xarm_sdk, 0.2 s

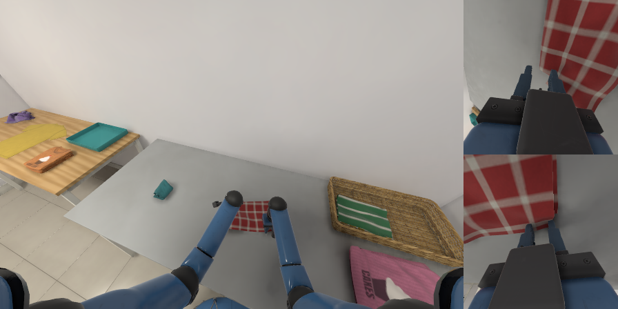R 453 -200 814, -7 0 -100, 2 -100 0, 29. L 574 -9 883, 47 0 -88, -88 0 -47, 34. Base. Head 0 42. Camera 113 0 1656, 74 0 -67, 0 -100 0
right.set_servo_cartesian([452.7, -199.7, 814.4, -179.7, 3.7, 1.4])
right.set_gripper_position(263)
left.set_servo_cartesian([574.4, -9.1, 882.9, -152.0, 0.0, -89.7])
left.set_gripper_position(309)
base.move(0.0, 0.0, 0.0)
head.move(0.0, 42.0)

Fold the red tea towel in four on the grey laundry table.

right.set_servo_cartesian([452.0, -199.7, 812.1, -179.7, 4.3, 1.4])
right.set_gripper_position(237)
left.set_servo_cartesian([575.0, -9.3, 882.6, -152.0, 0.0, -89.7])
base.move(0.1, 0.0, 0.0)
head.move(0.0, 42.2)
